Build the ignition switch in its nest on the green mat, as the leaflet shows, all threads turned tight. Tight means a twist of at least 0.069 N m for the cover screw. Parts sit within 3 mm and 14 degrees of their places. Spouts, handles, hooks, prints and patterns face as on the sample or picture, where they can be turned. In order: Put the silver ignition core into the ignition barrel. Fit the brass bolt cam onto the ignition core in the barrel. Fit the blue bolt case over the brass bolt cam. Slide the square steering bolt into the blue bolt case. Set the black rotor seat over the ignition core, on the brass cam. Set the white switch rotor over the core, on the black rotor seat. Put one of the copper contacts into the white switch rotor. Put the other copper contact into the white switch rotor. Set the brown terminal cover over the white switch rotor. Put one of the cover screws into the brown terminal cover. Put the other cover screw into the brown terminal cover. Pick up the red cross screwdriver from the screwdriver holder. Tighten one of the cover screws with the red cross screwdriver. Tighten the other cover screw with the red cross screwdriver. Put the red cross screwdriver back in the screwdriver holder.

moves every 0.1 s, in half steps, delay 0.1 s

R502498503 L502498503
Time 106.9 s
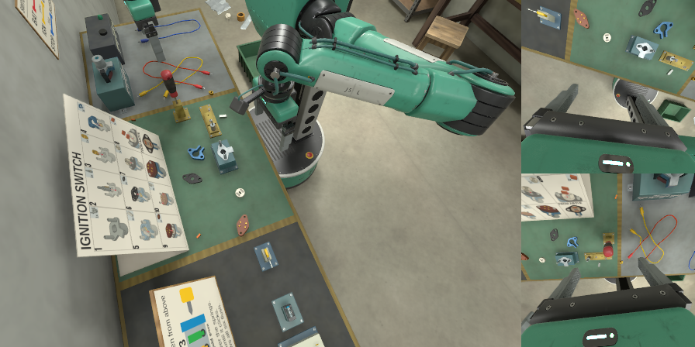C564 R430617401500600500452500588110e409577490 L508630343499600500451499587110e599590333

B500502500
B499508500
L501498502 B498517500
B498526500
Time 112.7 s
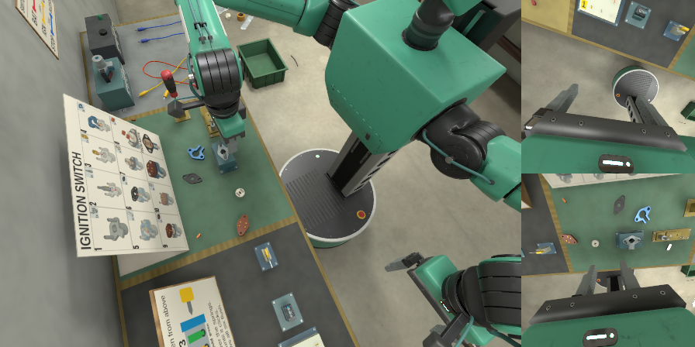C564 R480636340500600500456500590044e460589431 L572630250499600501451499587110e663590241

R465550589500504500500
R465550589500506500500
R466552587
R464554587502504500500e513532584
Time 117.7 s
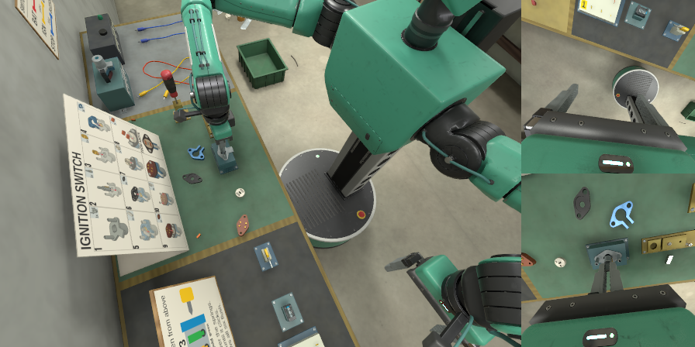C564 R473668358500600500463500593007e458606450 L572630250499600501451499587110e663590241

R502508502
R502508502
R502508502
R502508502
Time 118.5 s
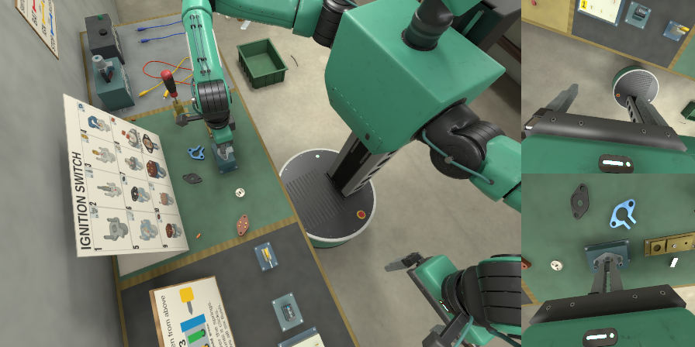C564 R473673358500600500463500593007e457609449 L572630250499600501451499587110e663590241

R500508502
R502510502
R502508502
R502508502
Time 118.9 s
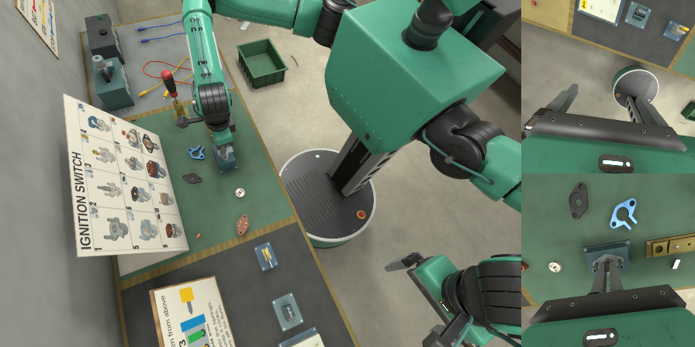C564 R473675358500600500463500593007e457610449 L572630250499600501451499587110e663590241

R502508502
R502510502
R500510502
R500510502
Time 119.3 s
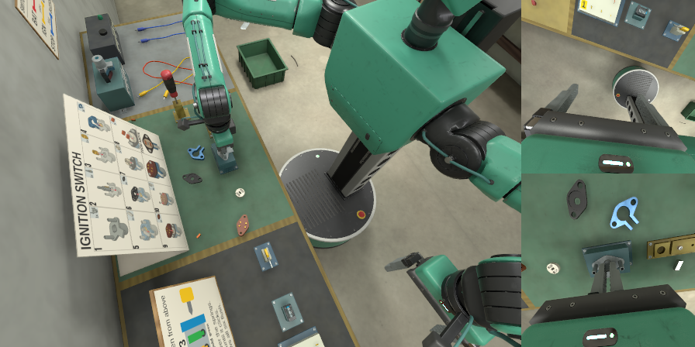C564 R473677358500600500463500593007e457611449 L572630250499600501451499587110e663590241

R501508504
R500498502
hold
hold
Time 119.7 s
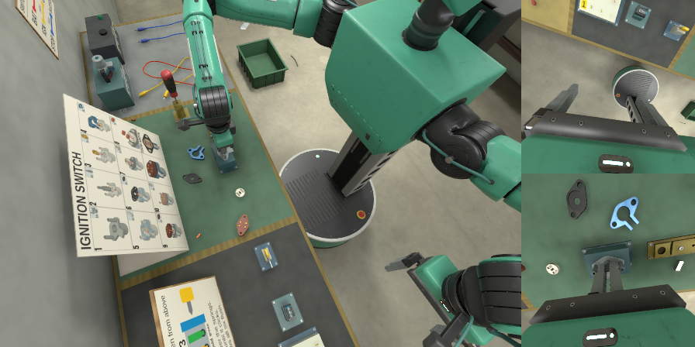C564 R472678358500600500463500593007e457611449 L572630250499600501451499587110e663590241

R502498502
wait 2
R502500502500500500506
hold
R501498504
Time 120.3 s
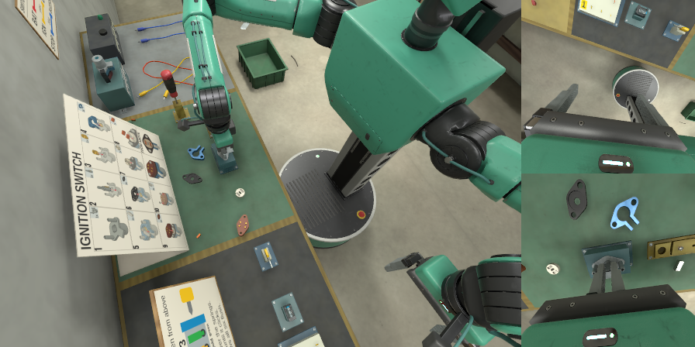C564 R473678358500600500463500593013e457611449 L572630250499600501451499587110e663590241

R499488504
R500474502
R502462502
R501454506
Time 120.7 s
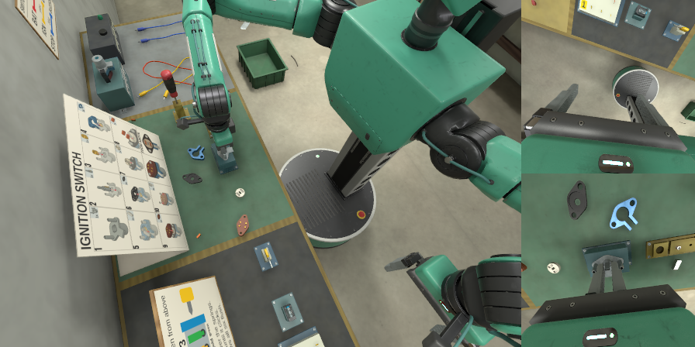C564 R472675359500600500463500593013e457610449 L572630250499600501451499587110e663590241

R492460541500510500500
R480476590500522500503
R474492615500530500500e531500617
R475502613500530500509e537502608
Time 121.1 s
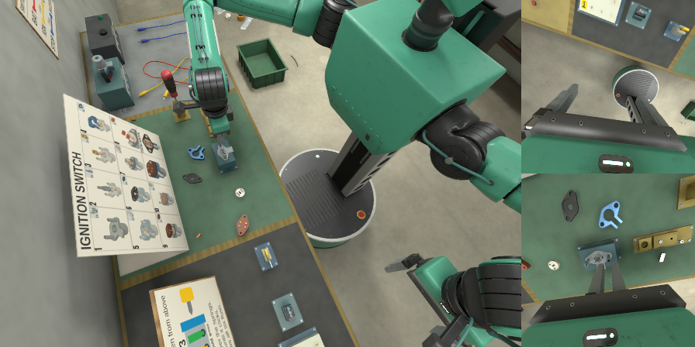C564 R470668367500600500471500596013e459608459 L572630249499600501451499587110e663590241

R477508603500530500500
R479512602500530498507
R479512600500530498500
R477514601502530500500
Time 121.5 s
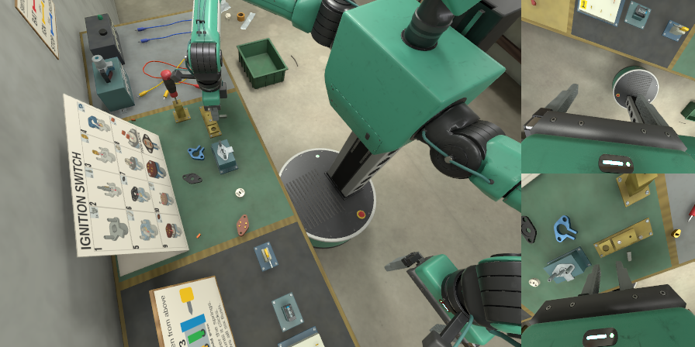C564 R465669390500600499493501600029e469610483 L572630250499600501451499587110e663590241

R477516601502530500500
R479518600500530500500
R480522596500530500500
R479528592502528500500
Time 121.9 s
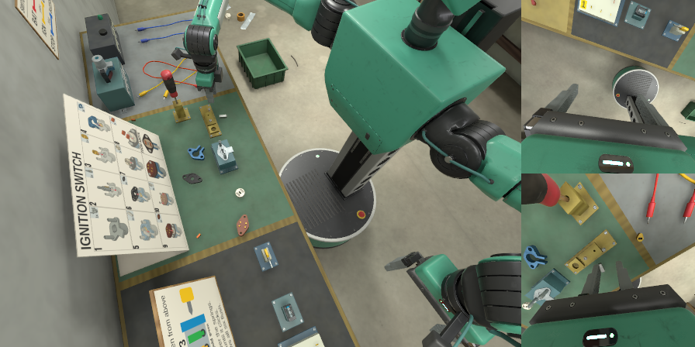C564 R461673411501600499515500599029e482614501 L572630250499600501451499587110e663590241

R482532578502522500500
R488534559500514502500
R495530536500508500500
R499524516
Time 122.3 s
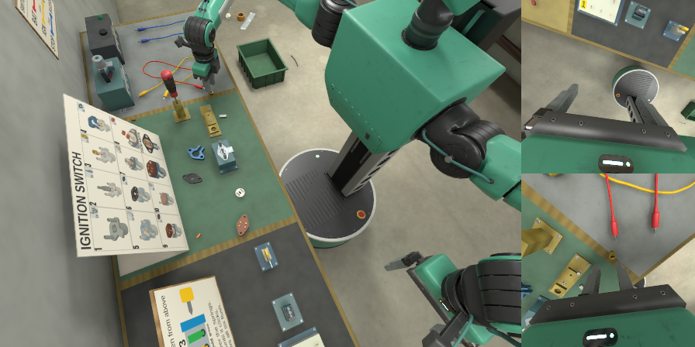C564 R457680428500600500531500595029e494618512 L571630250499600501451499587110e663590241

R499514504
hold
hold
R504506499500496502500
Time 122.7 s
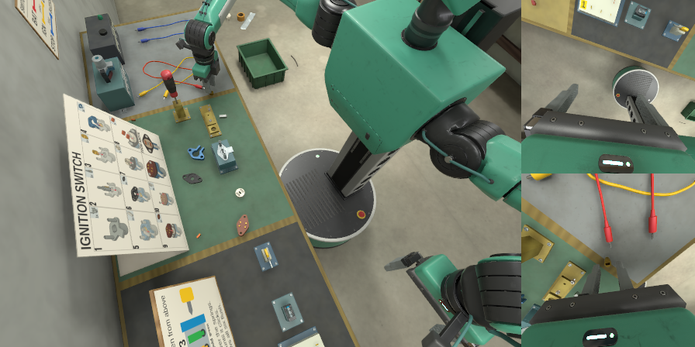C564 R456684430501600500532500595029e495618513 L571630250499600501451499587110e663590241

R504514499500494502500
R502522498500494500500
R502524500500494500500
R502520500
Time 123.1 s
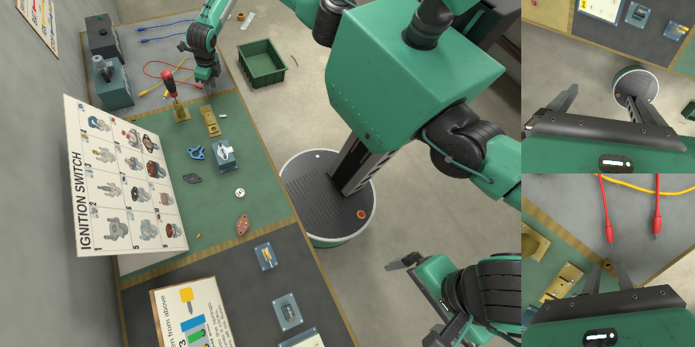C564 R457686429500600500529500596029e494618513 L572630250499600500451499587110e663590241

R502514500500498500481
hold
R502502502
hold
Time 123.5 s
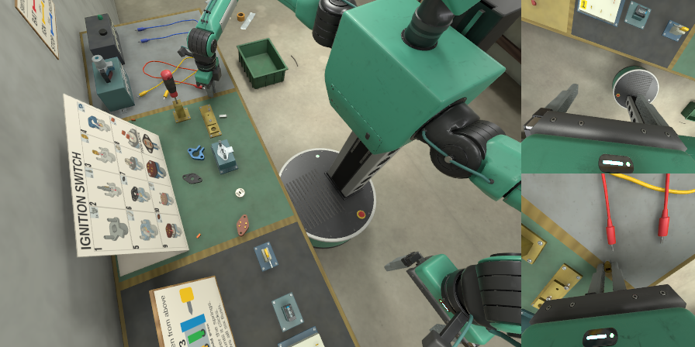C564 R457690429500600500527500596014e494619513 L572630250499600500451499587110e663590241

R502498502
R502486500
R501470494500492500500
R508458469500458500500e479486483 Le498498500
R514456444500424500500e460482465
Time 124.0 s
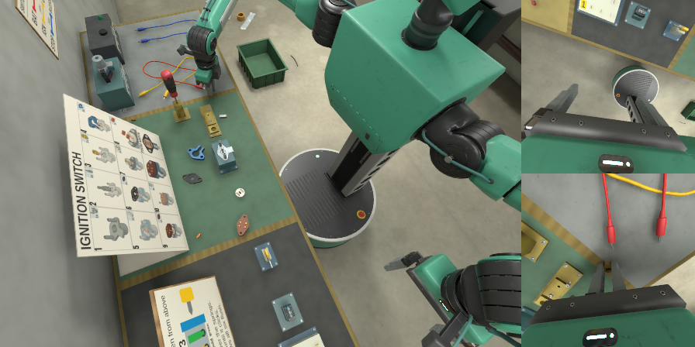C564 R457687429500600500525500597014e494619513 L571630250499600501451499587110e663590241

R516462434502402500500
R518470434500392500500
R517474436500390500500
R517476436500390500500
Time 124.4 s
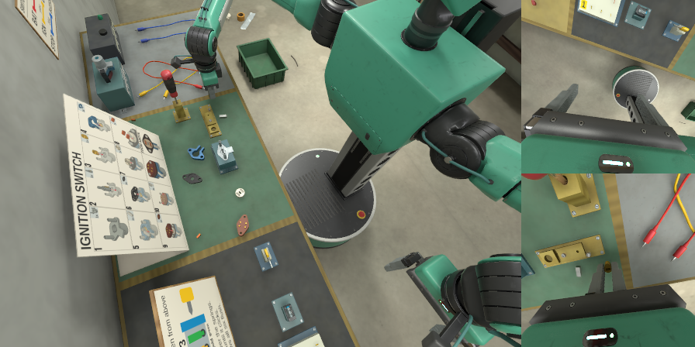C564 R459679416500600500460500592014e485616505 L571630250499600501451499587110e663590241

R517478436500390500500e454482444
R515478436500390500500
R516480434500390500500
R518482434498390500500
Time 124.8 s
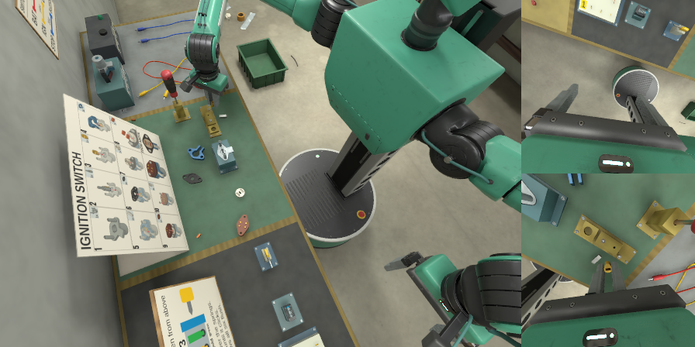C564 R463675402500600501406500534014e475613493 L571630250499600500451499587110e663590241

R517482436498390500500e464484437
R517482436500390502500
R518482434500390502500
R518484434500388500500
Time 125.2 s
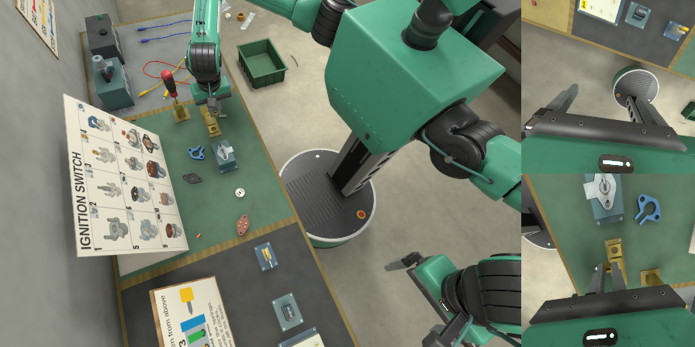C564 R466671386500600500415500447014e466610477 L572630250499600500451499587110e663590241

R516486434500388500500e472490429
R516488434498390500500e476490430
R518490434498392502500e478496428
R517494436500396502500e480500429
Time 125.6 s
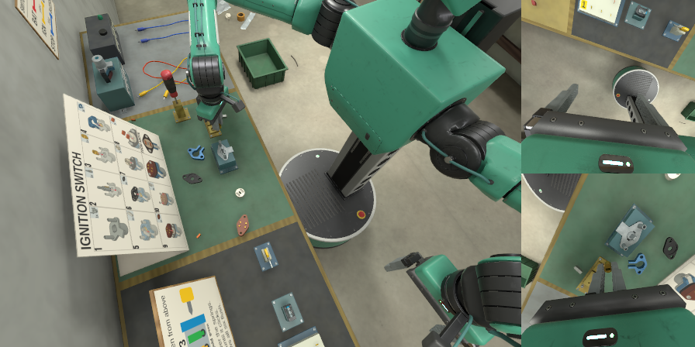C564 R469668373500600500471501404014e461608465 L571630250499600501451499587110e663590241

R516504440500416502500e484502429
R513512448500442500500e487508442
R509518467498468500500e493510464
R504518489
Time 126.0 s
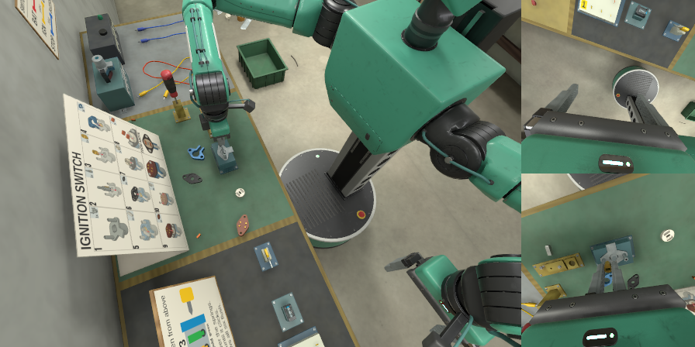C564 R472669360500600501532501405014e458609451 L572630250499600501451499587110e663591241

R502512500
R502502502500500500500
hold
hold
